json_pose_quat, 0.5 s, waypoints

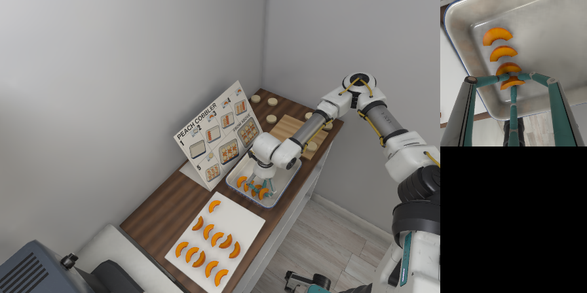R 472 -218 23, 0 0 -100, -82 -57 0, 25, tips 0 -18 199, 16 9 199, -18 11 199. Base. Camera 301 315 989, 36 -53 -77, -87 -48 -7
{"arm": {"position": [0.472, -0.218, 0.023], "rotation": [0.000, 0.887, -0.461, 0.000], "gripper": 0.025, "thumb": [0.000, -0.018, 0.199], "index": [0.016, 0.009, 0.199], "middle": [-0.018, 0.011, 0.199]}, "base": [0.000, 0.000, 0.000]}

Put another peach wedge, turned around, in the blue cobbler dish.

{"arm": {"position": [0.472, -0.217, 0.017], "rotation": [-0.002, 0.889, -0.458, 0.001], "gripper": 0.010, "thumb": [0.000, -0.016, 0.198], "index": [0.012, 0.009, 0.198], "middle": [-0.011, 0.007, 0.197]}}
